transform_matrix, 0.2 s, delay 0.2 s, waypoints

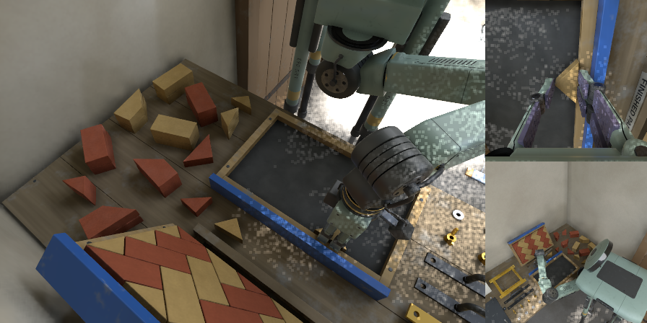R 613 100 905, 0 0 -100, 98 -20 0, 34. Base. Camera 860 20 1454, -48 -23 -84, -42 91 -1
matrix: 0.197 0.980 0.002 0.613 0.980 -0.197 -0.004 0.100 -0.003 0.003 -1.000 0.905; gripper: 0.034
base: 0.000 0.000 0.000

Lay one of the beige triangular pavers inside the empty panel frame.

gripper: 0.043
base: 0.000 0.000 0.001
